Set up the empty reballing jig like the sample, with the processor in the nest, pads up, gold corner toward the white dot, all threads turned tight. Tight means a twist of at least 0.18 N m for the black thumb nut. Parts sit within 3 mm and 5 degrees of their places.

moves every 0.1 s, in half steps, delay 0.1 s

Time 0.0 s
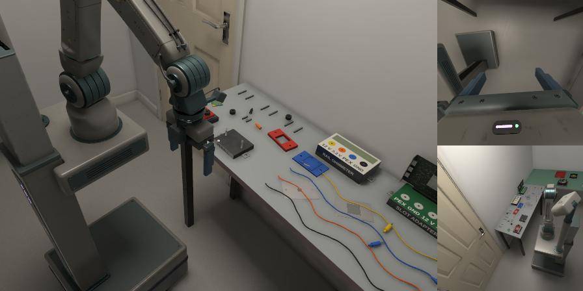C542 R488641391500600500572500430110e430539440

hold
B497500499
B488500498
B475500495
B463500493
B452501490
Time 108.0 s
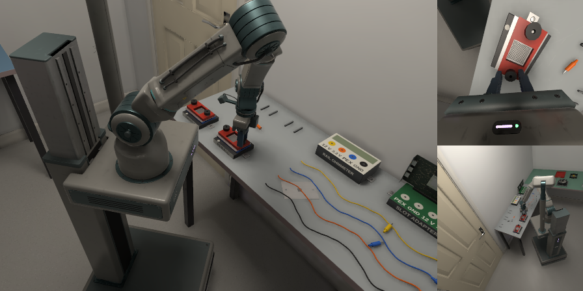C542 R528692468500600500529500596035e523566411

R500500500502374499500
R500500500502374499500
R500500500502374499500
R500500500499376498500e519534469
R500500500499376498500
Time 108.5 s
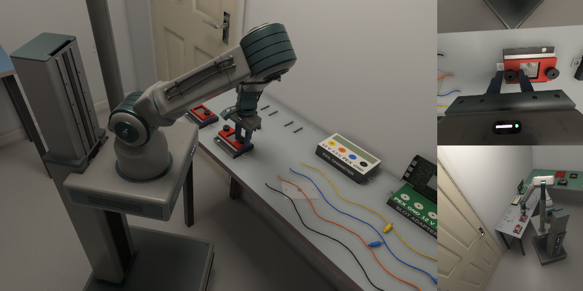C542 R529692468500600500427500569035e528574402

R500500500500382500500
R500500500500422500500
R499500498500468500500
hold
R500500500
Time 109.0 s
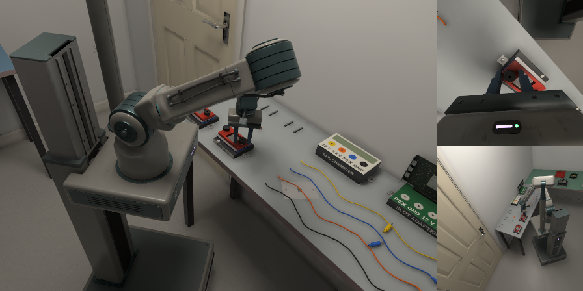C542 R528692467500600500400500508035e531580397

R500500500500502500480
R500500500500504500500
R498500501500512500500
R498500501500548500500
R498500501500586500500e493482514
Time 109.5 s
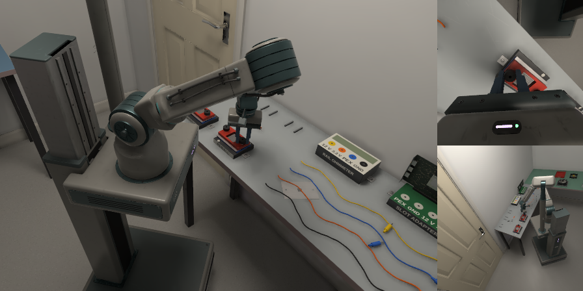C542 R529692467500600500401500515024e531580398

R500500500501610502500
R500500500501618502500
R500500500500620500500
R500500500500620500500
R500500500500620500500e484474527
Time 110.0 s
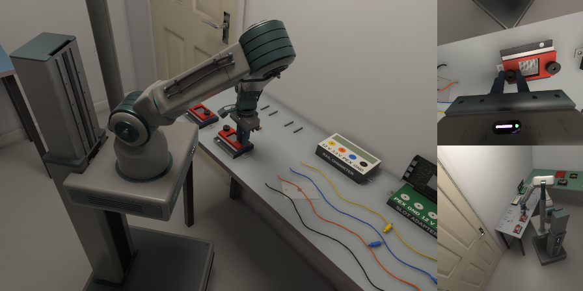C542 R528692468501600500457500590024e528573403

R499500498499620503500
R501500497499620503500
R501500497498620501500
R501500497498620501500
R501500497498620501500
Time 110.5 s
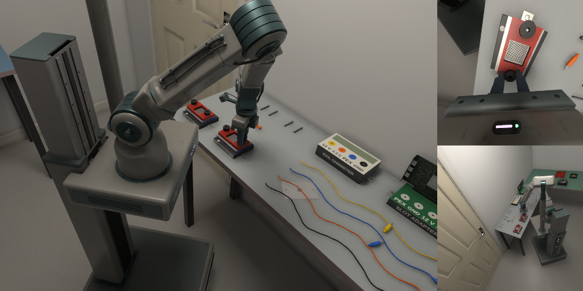C542 R528692468500600500557500582024e523566411

R500502496498618501500
R500502496498618501500
R500502496498620501500e477480537
R498502496496620502500
R498502495497620503500
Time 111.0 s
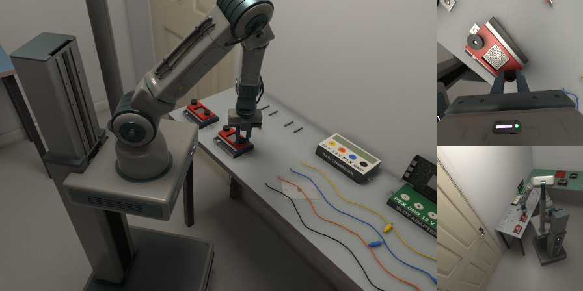C542 R529692468501600501600499492024e516560421

R498502495499620503500
R498502495498620501500
R498502495498620501500
R498502495499620503500
R498502495499620503500
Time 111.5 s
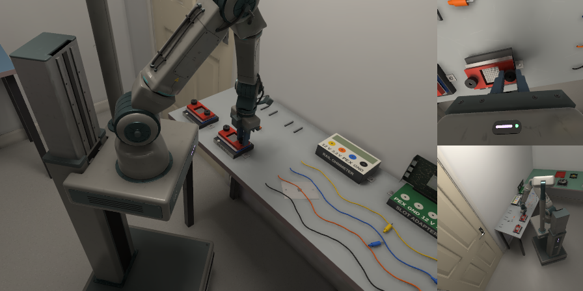C542 R529692468500600500543500410024e510555432

R498502495498620501500
R498502495498620501500e479494531
R498502495498620501500
R498502496498620501500
R498502496498618501500
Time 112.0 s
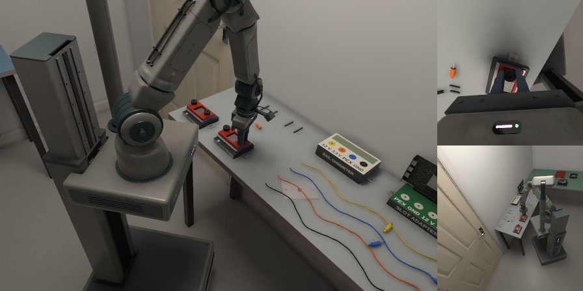C542 R529692468500600501443501418024e504554440

R498502496498618501500
R500502496500620500500
R500502496500612500500
R500502496500574500500
R500502496498532501500
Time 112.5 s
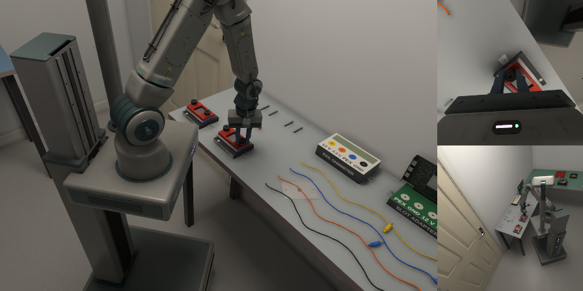C542 R528692468500600501400500503024e499553448

hold
hold
R501502497500502500511
hold
hold
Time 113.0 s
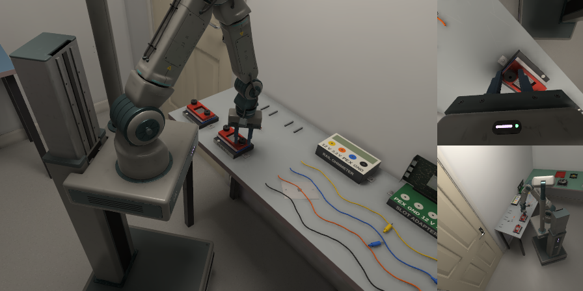C542 R529692468500600500400500510035e498553450

hold
hold
hold
R499478498e486486484
R498458501500492500500e473474475
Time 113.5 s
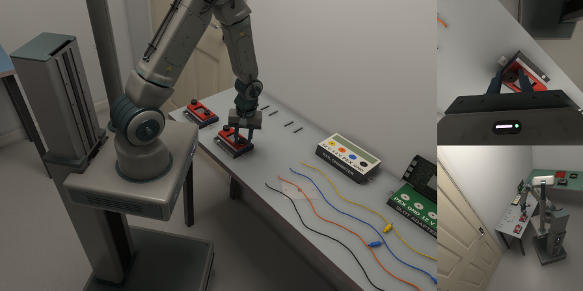C542 R529692468500600500401500510035e498553450

R490456511500458500500e473474475
R482474523500422500500e486486480
R477488532500398500500
R475496531500392500500
R475498531500390500500
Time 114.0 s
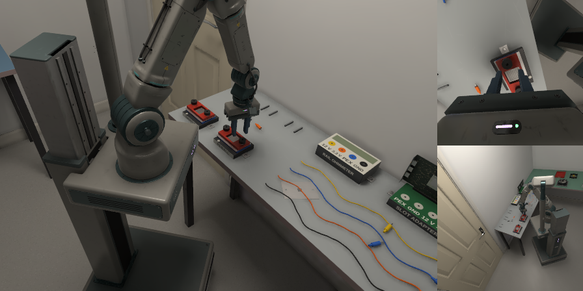C542 R525684472500600500410500456035e494549444

R475502531500390500500
R475500533500392500500
R475500531501392502500
R475500531501392502500
R476504530500394500500
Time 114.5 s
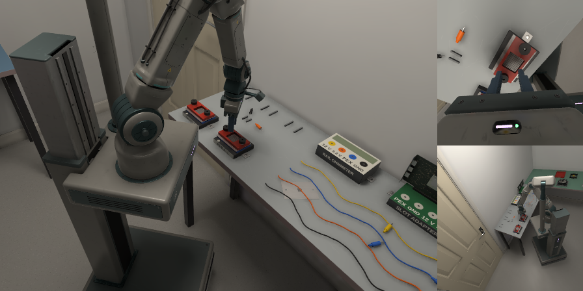C542 R519684480500600500485500401035e496550443

R479514527500410500500
R483526521500432500500
R492534510500462500500
R495534504
R497522499500498500500
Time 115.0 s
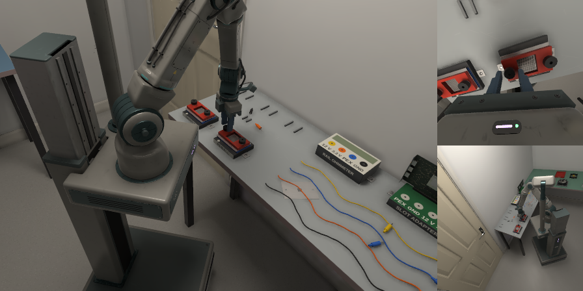C542 R515690485500600500544500410035e501553446

R499510498
hold
hold
R500500500500504500480
R500498500500512500500e504500498
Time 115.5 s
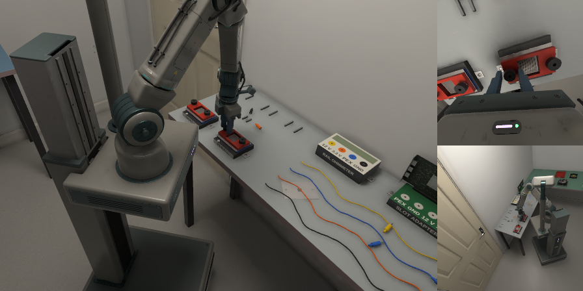C542 R515692485500600500544500410035e502555448

R502498499500542500500
R501498497500576500500
R501500497500598500500
R501500497500606500500
R503500497498608501500
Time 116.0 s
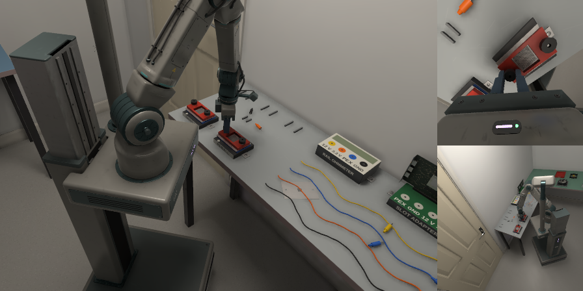C542 R514692486500600500492500400023e500554451

R503500497500608500500
R503500497500608500500
R503498497500600500500
R503498497499566498500
R503498497497530499500
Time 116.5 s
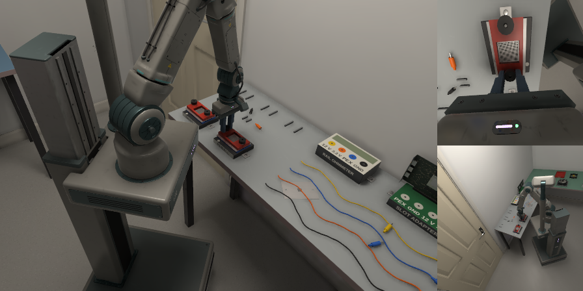C542 R514692486500600501418500442023e493553457

hold
R503498497500506500500
hold
hold
R503498497500504500512
hold
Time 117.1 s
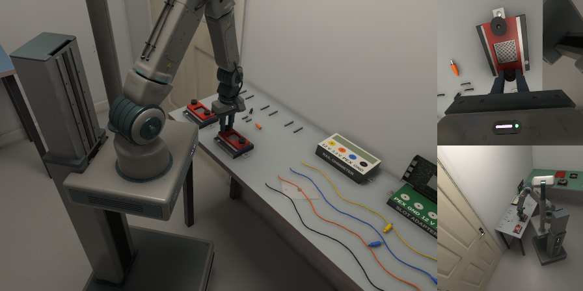C542 R514692486500600500415500447023e492553458

hold
hold
hold
hold
hold
hold
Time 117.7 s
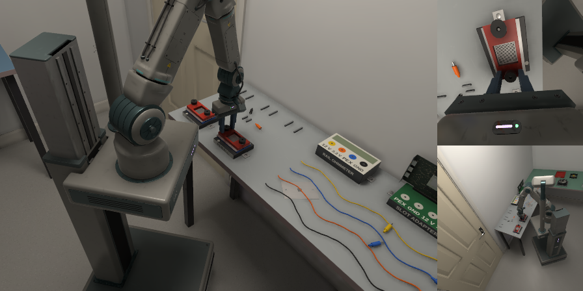C542 R515692485500600500414500449035e492553457

R500478500500500500540
R501452502500494500540e479472463
R507424506500468500525
R513410509500440500500
R523406516500412500500
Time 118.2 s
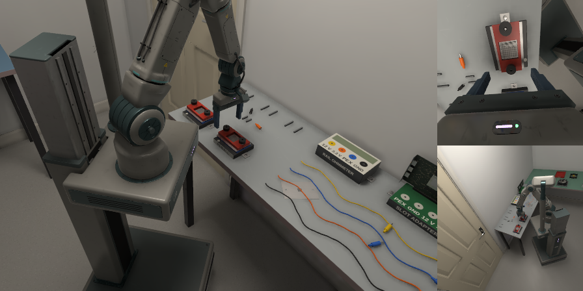C542 R516681486500600500422500437090e489549451

R523412518500398500500
R523428516500406500500
R517446512500428500500
R510470507500460500500
hold
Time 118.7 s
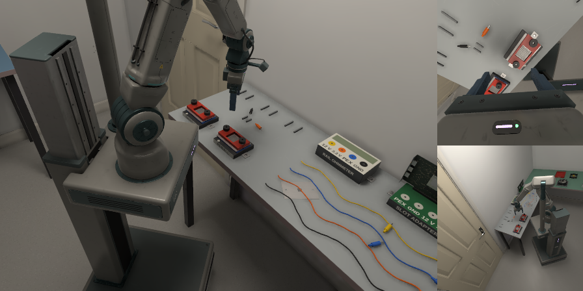C542 R520662490500600500485500401090e484543439

hold
R500500500500500500500
hold
R500500500
hold
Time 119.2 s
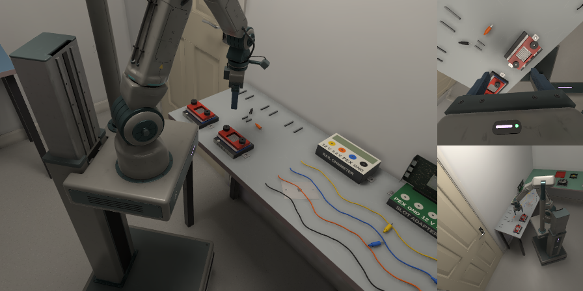C542 R521662490500600500488500401090e484543438

hold
hold
hold
hold
hold
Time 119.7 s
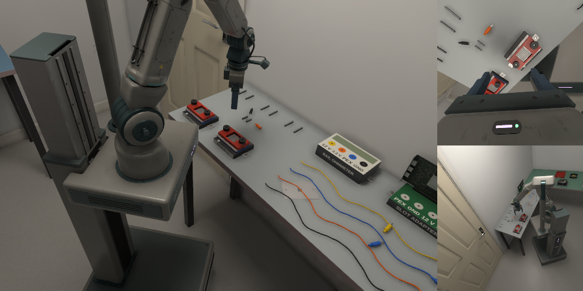C542 R521662490500600500487500401090e484543438

done
